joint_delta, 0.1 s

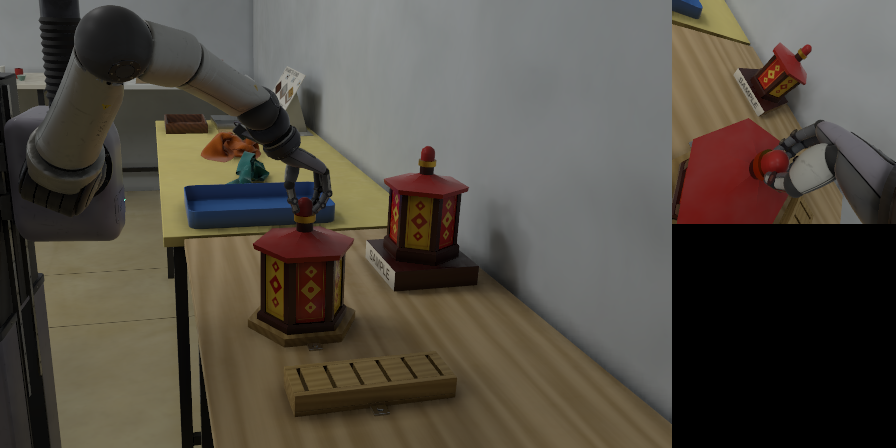R joints 156 37 37 125 -81 -38 54, 449 -60 225, -1 -1 -100, 94 35 -1, 21, tips 10 20 104, 18 55 106, 3 53 105, -11 47 102. Torso joints 731. Base. Camera 343 -1185 564, 13 94 -31, 99 -13 4

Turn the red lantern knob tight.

R537327498488504377935485t505515496i500490497m500496498r500500500 B500500500
